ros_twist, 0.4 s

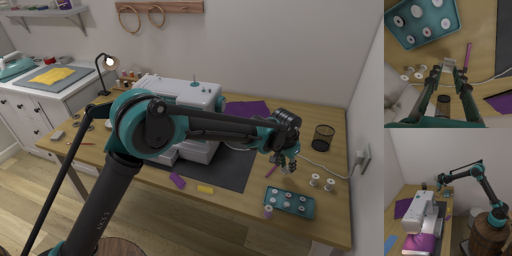R 920 324 74, 22 12 -97, -45 89 0, 29. Camera 558 -280 795, 2 79 -62, 99 -9 -10

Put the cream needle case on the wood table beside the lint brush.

twist: {linear: {x: 0.017, y: -0.003, z: -0.109}, angular: {x: 0.00, y: 0.00, z: 0.00}}
gripper: {position: 0.024}
